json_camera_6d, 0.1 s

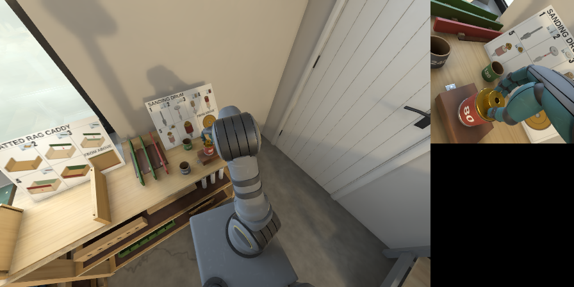R -37 -12 771, 1 65 76, -84 -41 35, 23, tips 11 21 104, 21 57 105, 8 57 105. Base. Camera 726, 0 -64 -77
{"arm": {"position": [-0.037, -0.012, 0.771], "rotation": [-0.536, 0.646, -0.544, -0.844, -0.406, 0.350], "gripper": 0.023, "thumb": [0.011, 0.021, 0.104], "index": [0.021, 0.057, 0.105], "middle": [0.008, 0.057, 0.105]}, "base": [0.000, 0.000, 0.000]}

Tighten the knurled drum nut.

{"arm": {"position": [-0.037, -0.012, 0.770], "rotation": [-0.878, 0.369, -0.304, -0.479, -0.673, 0.564], "gripper": 0.008, "thumb": [0.018, 0.058, 0.086], "index": [0.017, 0.037, 0.098], "middle": [0.005, 0.038, 0.096]}, "base": [0.000, 0.000, 0.000]}
